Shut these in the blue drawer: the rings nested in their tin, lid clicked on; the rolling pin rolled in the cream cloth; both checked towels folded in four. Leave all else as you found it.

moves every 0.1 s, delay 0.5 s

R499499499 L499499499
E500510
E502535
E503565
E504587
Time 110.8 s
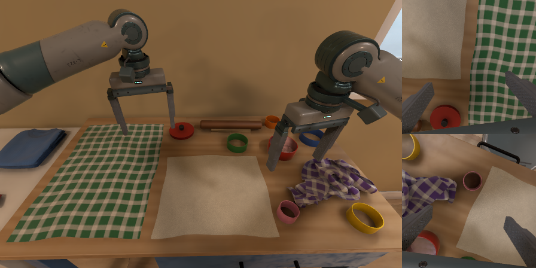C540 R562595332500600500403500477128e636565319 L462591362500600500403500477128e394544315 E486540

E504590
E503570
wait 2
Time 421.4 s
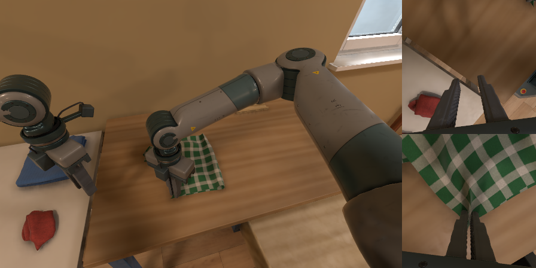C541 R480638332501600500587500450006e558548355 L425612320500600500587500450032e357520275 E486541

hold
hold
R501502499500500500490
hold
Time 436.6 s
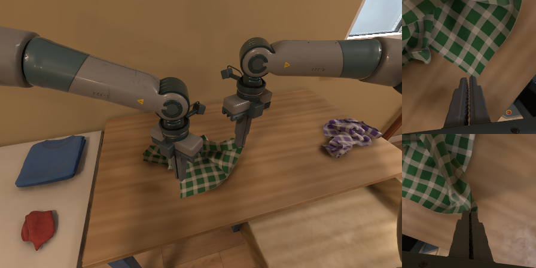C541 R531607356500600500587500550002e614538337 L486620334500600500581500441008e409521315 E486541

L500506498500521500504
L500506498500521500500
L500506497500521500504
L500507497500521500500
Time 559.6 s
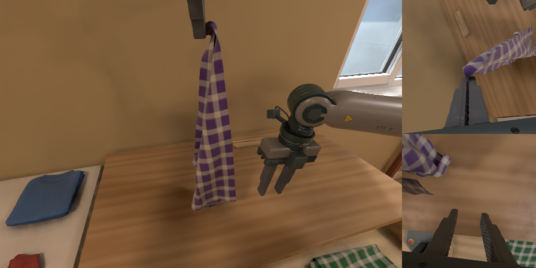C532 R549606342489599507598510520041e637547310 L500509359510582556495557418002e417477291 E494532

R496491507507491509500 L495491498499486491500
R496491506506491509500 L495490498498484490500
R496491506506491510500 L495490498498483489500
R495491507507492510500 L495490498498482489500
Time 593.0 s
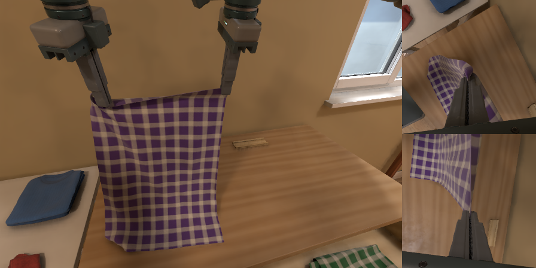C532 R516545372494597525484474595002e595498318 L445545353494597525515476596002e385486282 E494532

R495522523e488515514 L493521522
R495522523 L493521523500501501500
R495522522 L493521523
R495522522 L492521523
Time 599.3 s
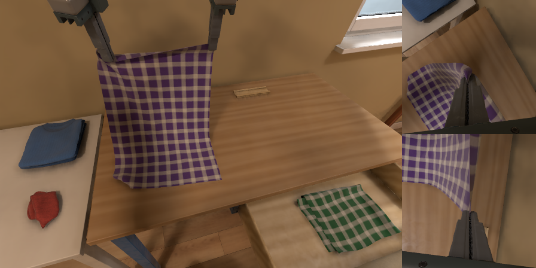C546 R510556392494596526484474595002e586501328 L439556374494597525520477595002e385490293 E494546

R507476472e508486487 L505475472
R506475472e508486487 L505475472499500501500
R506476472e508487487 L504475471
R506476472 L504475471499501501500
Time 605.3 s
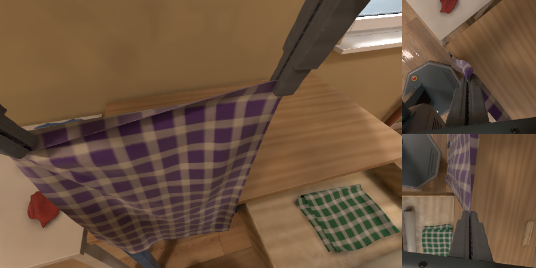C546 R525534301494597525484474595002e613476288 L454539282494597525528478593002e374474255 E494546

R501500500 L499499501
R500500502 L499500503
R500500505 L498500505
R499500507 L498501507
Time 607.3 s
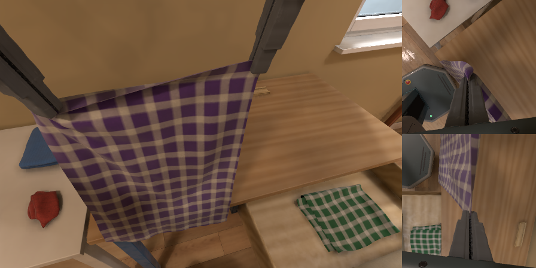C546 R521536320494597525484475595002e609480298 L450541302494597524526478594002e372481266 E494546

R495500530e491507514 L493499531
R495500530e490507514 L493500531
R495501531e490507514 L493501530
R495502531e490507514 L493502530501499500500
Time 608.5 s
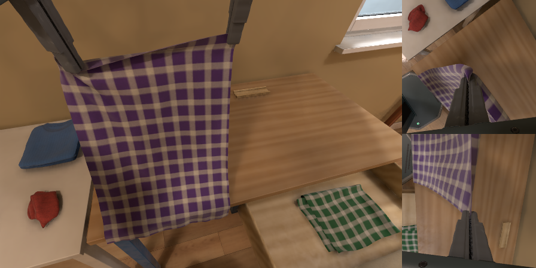C546 R516537350494597525484475595002e600486311 L445542332494597525524477594002e373487278 E494546

R495511528e488510514 L493510529
R495512528 L494512528
R495512528 L494513528500499501500
R495514527 L494514527
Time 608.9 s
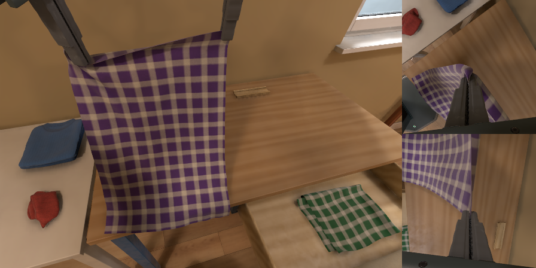C546 R514539360494597525484475595002e596488315 L443544342494597524524478595002e375490283 E494546

R495515527 L493514527
R495516526 L493515526501499500500
R495516526 L494516525501499500500
R495517525 L494517525
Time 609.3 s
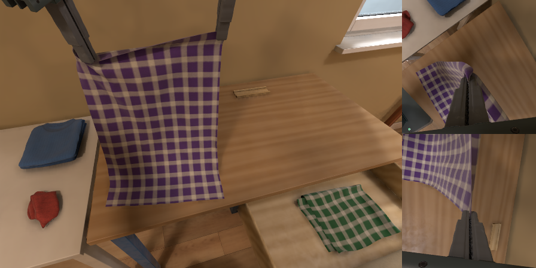C546 R512542368494597525484475595002e594490318 L441547350494597525523477595002e375492286 E494546

R496519524 L494518524
R496520523 L494520524e505510514
R496521522 L494521523500499500500
R496521522 L494521522
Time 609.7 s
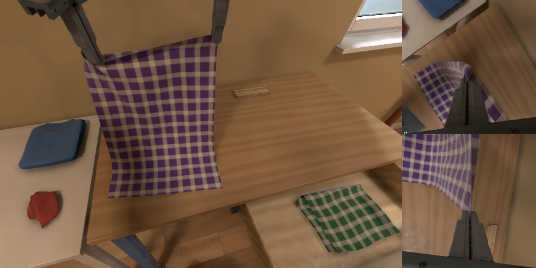C546 R510547378494597525484475595002e589495323 L439552360494597524523478595002e376496292 E494546

R496522522 L494521521
R496522521 L494522521501499501500
R496523520 L494522521
R497524520e488515511 L495522520
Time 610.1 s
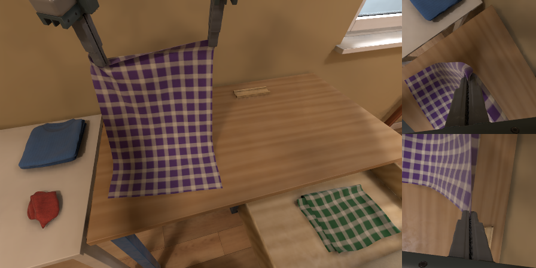C546 R508554386494597525484475595002e585499327 L437559368494597525522477595002e378500296 E494546

R497524520e488515510 L495522520501499500500
R497524519 L495522518
R497524518 L495521518
R497524517 L495520517500499500500
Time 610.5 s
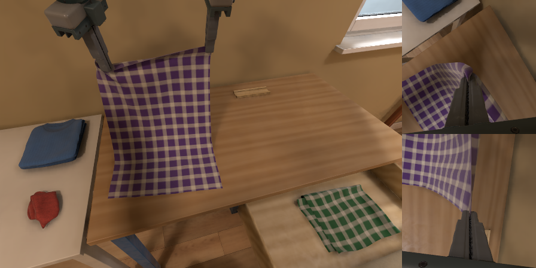C546 R507560393494597525484475595002e583503330 L436565374494597524521477595002e378503299 E494546

R497523516 L496519516
R498521514 L496516515
R498520513 L496515513501499501500
R499517511 L497512511
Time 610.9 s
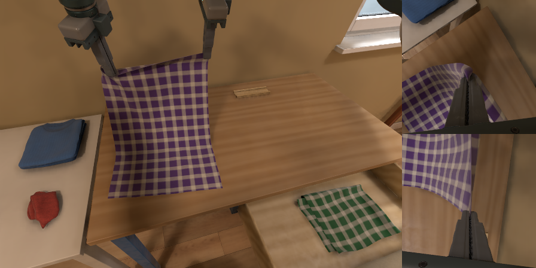C546 R505567399494597525484474595002e579507333 L434572381494597525521477595002e379507302 E494546

R499516509 L497510509
R499513508 L498508508
R500512507 L498506507500499500500
R500510506 L498504506
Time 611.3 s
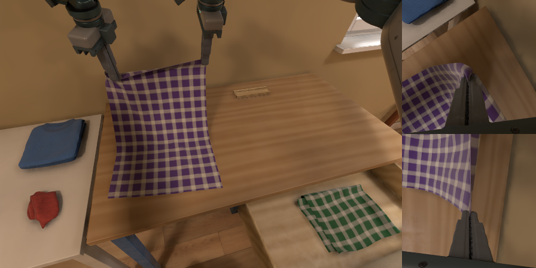C546 R504575405494597525484474595002e576512336 L433579386494597524520477595002e381511306 E494546

R501508504 L498503505
R501505503 L499501503
R501503501 L499500502
hold
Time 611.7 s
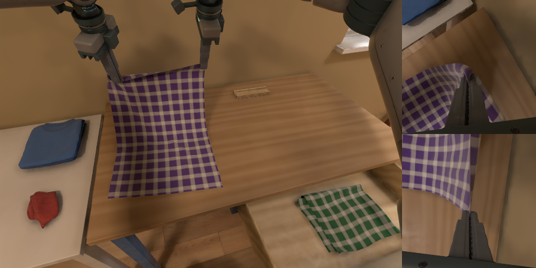C546 R503580408494597525484474595002e574515338 L432582390494597525519477595002e381513307 E494546

hold
hold
R502500498
R502500496 L500499498500500501500
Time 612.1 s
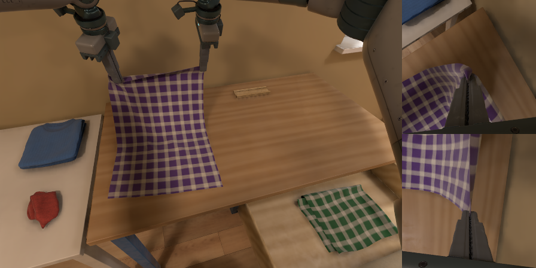C546 R503583410494597525484474595002e573517339 L432584392494597525519477595002e382514309 E494546

R503500494 L500499497
R503500492 L500499495500501501500
R503501489 L500500493
R504501486 L501501490
R504501483 L501501487
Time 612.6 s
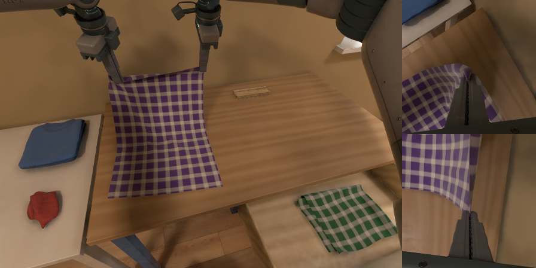C546 R503584410494597525484474595002e573518339 L432584392494597525519477595002e382514309 E494546

R505502480 L502501485
R505503478499501500500 L502502483499501501500
R506503476 L502503481e495498495
R505504474 L502504479e494498494
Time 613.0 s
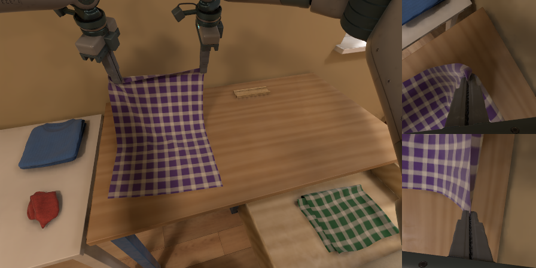C546 R503584407494597525484474595002e576517338 L432584390494597525520477595002e381514308 E494546

R505505473 L502504478e494498494
R506506472 L502505478499501500500e493500494
R506507472e512497496 L502507478
R506508472499501500500e511497496 L502508479
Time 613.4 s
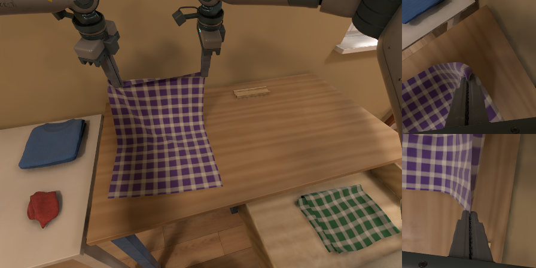C546 R504585401494597525485474595002e580516337 L433585385494597525521477595002e379514306 E494546

R505509473e510497496 L503509479500501501500
R505510474 L503509479500501501500
R505511474 L502509480
R505511474 L502510480499501501500
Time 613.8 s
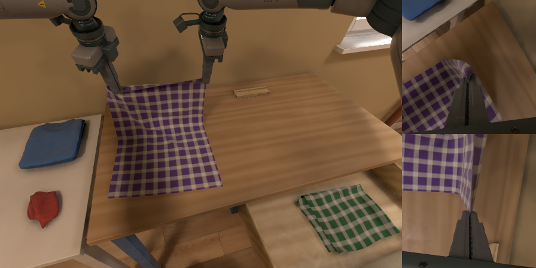C546 R505587393494597525485474595002e584514335 L433587379494597524522477595002e376513303 E494546

R505511474499501500500 L502511480
R505512475 L502513480499501501500
R505513475 L502513481
R505514476500501500500 L501514481499501500500
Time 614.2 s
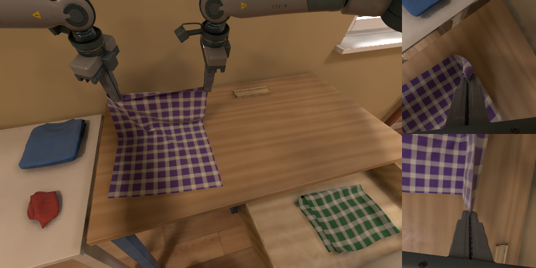C546 R507590385494597525486475596002e588513334 L434590373494597525523477595002e374513302 E494546

R504515477 L501514481499501500500
R504515477499501500500 L501515482
R504516477499501500500 L502516482500501501500
R505516477 L502516482
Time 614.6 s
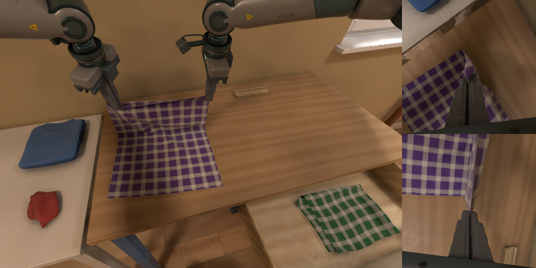C546 R508594377494597524486475596002e591513333 L435594367494597524524478594002e372514300 E494546

R505516478 L502516482499501501500
R504516479e502504501 L502515482499501501500
R504516479499501500500 L502516482
R504517479 L501516482500501501500e497505500
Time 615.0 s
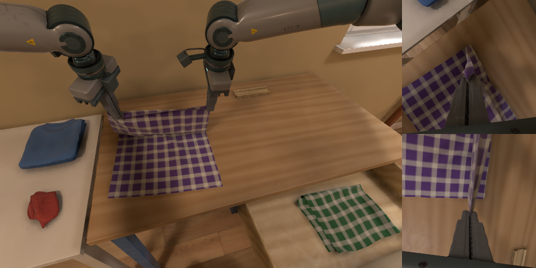C546 R508598371494597524487475596002e593514333 L436598362495597523525479594002e370516300 E494546

R504517480 L501517481e497505500
R504518480 L502517481499501501500e497505501
R504517480 L502517481499501501500e498507502
R504517481 L502517481e499508503
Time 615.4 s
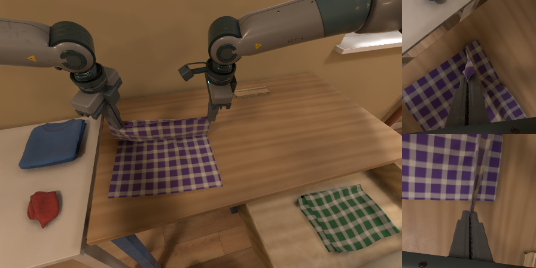C546 R509604364494597524487476596002e594515333 L437604356494597523527479594002e369518299 E494546

R504517481499501500500 L502517482e498509503
R504517481 L502517482500501501500e499508503
R504518481 L502517482e498509503
R504518481 L502517482499501500500e499509503
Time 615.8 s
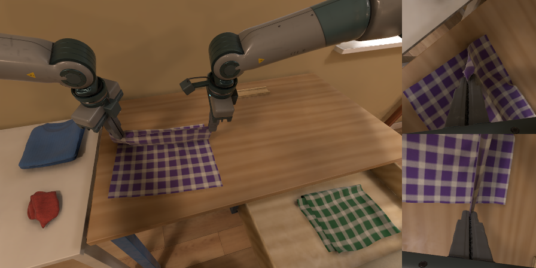C546 R510610358494597523488476596002e594517334 L437610350494597523528480594002e368520299 E494546

R504517482500501500500 L502516483499501500500
R503515483 L502515484
R503514485 L501514485500501501500
R503513486 L501512487
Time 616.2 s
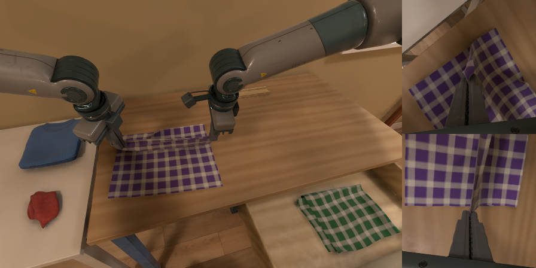C546 R511615353494597523488477597002e594519334 L438615345494597523529480593002e367522300 E494546

R503511488499501499500 L501511489
R503509490 L501508491
R502507492 L500507492499501501500
R502505494 L500505494
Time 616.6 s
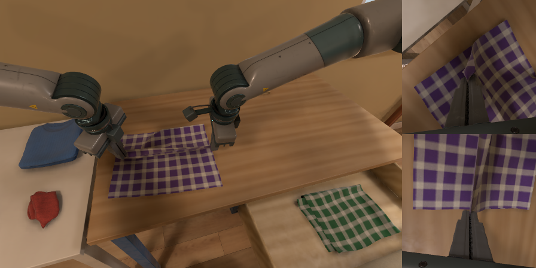C546 R512621348494597523489477597002e594522336 L439621340495597522531480593002e367525301 E494546

R502503495
L500501497
hold
hold
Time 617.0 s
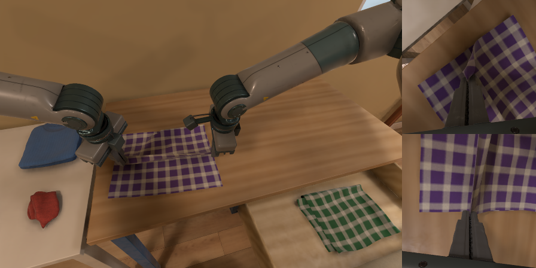C546 R512624345495597522489477597002e593525337 L439624337495597522531481593002e367527301 E494546

hold
R501501497 L500500498
R501501496 L500501497500501500500
R502503494499500500500 L500503494499502500500
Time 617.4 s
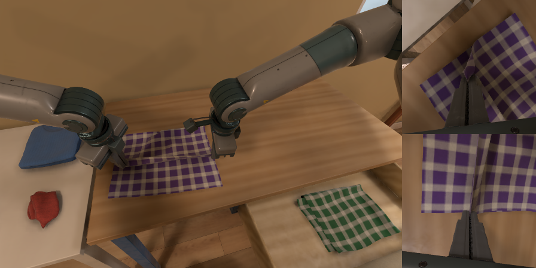C546 R512625344495597522489477597002e593525337 L439625336495597522532481593002e367528302 E494546

R502505492 L500505491499502501500
R502506490499499499500 L500506489499503501500
R502507489499499499500 L501506488499503501500e501502502
R502507489499499499500 L501506487498503501500e501502502
R502507489498499499500 L501507487498503501500e500501502
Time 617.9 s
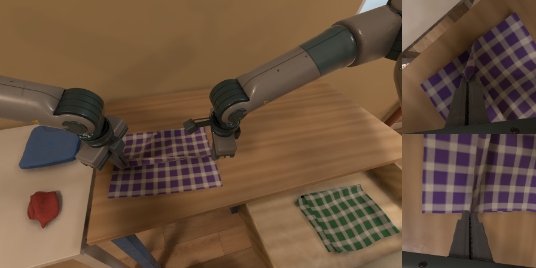C546 R512625343495597522490478597002e593525337 L439625335495598521533481593002e366528301 E494546

R502507489 L501507487498503501500
R502507488e498503502 L501507487
R502507488499499500500e499504502 L501506486499503501500
R502507488498499499500e497503502 L501506486498503501500
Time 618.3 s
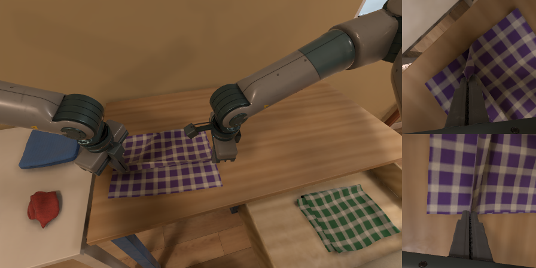C546 R512627341495598521488479597002e593527338 L440627332495598520536483592002e366529302 E494546

R502506488 L501506487
R502506489498499499500 L502506488498503500500e497513501
R502504491 L501505490e496516500
R502503493 L501503492499502500500e494516499
